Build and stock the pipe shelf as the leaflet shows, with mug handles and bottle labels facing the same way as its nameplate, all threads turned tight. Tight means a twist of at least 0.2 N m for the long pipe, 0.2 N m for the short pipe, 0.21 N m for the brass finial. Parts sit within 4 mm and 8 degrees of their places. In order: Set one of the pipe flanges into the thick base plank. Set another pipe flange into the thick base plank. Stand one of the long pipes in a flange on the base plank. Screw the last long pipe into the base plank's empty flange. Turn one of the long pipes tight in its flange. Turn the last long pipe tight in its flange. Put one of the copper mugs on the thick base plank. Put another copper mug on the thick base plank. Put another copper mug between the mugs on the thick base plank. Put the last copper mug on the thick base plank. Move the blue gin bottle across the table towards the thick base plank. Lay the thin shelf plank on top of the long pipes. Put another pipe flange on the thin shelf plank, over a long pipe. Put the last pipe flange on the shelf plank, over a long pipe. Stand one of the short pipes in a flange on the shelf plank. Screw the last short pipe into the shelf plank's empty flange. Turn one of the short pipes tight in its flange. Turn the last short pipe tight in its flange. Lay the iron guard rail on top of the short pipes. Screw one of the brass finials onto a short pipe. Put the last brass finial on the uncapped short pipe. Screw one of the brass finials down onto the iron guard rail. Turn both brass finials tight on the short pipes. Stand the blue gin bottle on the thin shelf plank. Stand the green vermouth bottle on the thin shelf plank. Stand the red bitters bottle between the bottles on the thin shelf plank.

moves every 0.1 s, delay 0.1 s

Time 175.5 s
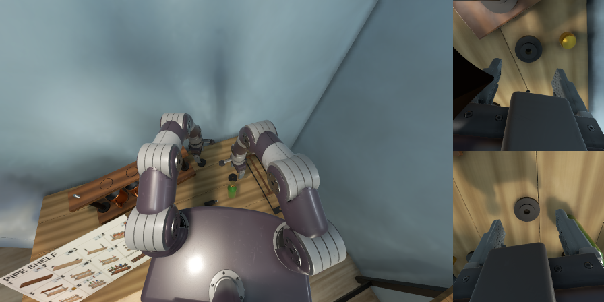C557 R509721360500600500545500411078e521601331 L454721386500600500514500599078e454606346

R492503498 L501502499
L501500499500499500500
hold
hold
hold
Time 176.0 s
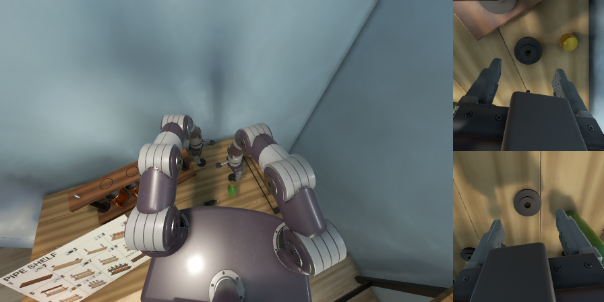C557 R506723359500600500548500412078e518603330 L454723386500600500513500599078e453608346

hold
R502499500 L502499499
L503499499
R502499499
hold
hold
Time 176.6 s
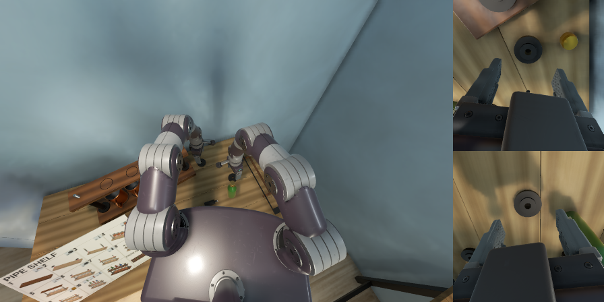C557 R506723359500600500548500412078e518603330 L455723386500600500513500599078e454608346

hold
R500504499 L500503499
R499509499 L500508498
R498517499 L500517498
R498524498501500499500 L500524498500501500500
R498529498 L500529498
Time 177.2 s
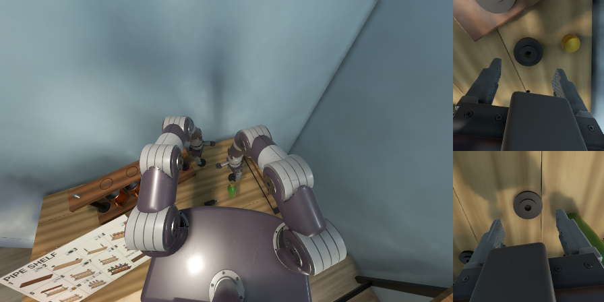C557 R506727360500600500548500412078e518607331 L455727386500600500513500599078e454612346

R499529498 L500528499501500500500
R500524499 L500523499
R501517499 L501517499
R501512499 L501512499
R501508499 L501508498
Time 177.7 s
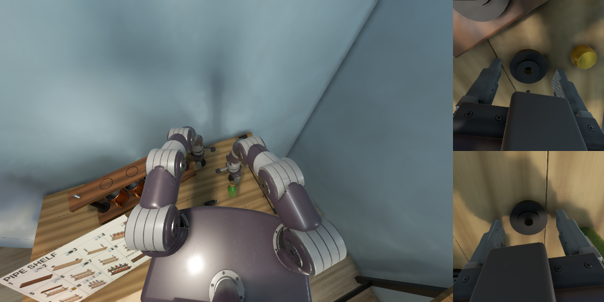C557 R505740359501600500548500412078e517620330 L455740386500600500513500599078e454626345

R501504499 L500504499
hold
hold
R500499499
R500499499500500500466 L501499498500500500467
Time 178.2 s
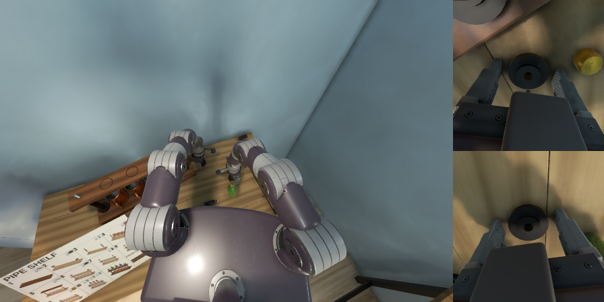C557 R505743359501600500548500412078e517623330 L455743386500600500513500599078e454629345

hold
hold
hold
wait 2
R501496499 L500493499
R501493499 L500486499
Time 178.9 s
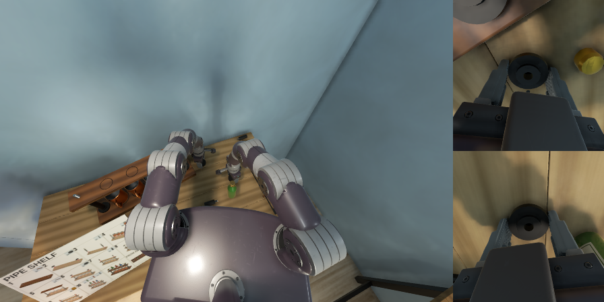C557 R505743359501600500548500412057e517623330 L455743386500600500513500599058e454629345

R500487499 L501475500
R500482499 L501466498
R501475499 L500457499500497500500
R502472500 L498452497499493500500
R502469503500501500500 L497448497499490500500
